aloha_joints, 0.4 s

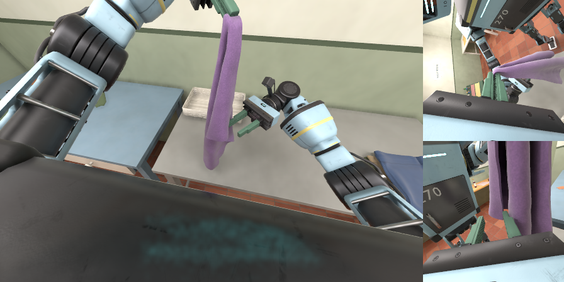R joints 66 13 -46 69 128 -101 -76, 407 3 310, -70 69 -17, 70 71 0, 40. L joints 107 12 -51 49 133 -116 -154, 453 54 566, -57 -62 -54, 37 39 -84, 4. Torso joints 508. Base. Head 12 52. Camera 99 16 626, 60 13 -79, 21 -98 0
[1.873, 0.208, -0.888, 0.856, 2.327, -2.019, -2.683, 0.03, 1.154, 0.222, -0.803, 1.208, 2.229, -1.759, -1.324, 0.36, 0.508, 0.000, 0.000, 0.000, 0.208, 0.908]

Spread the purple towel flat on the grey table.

[1.873, 0.208, -0.888, 0.855, 2.327, -2.019, -2.685, 0.00, 1.154, 0.222, -0.803, 1.208, 2.230, -1.759, -1.324, 0.36, 0.508, 0.000, 0.000, 0.000, 0.206, 0.908]
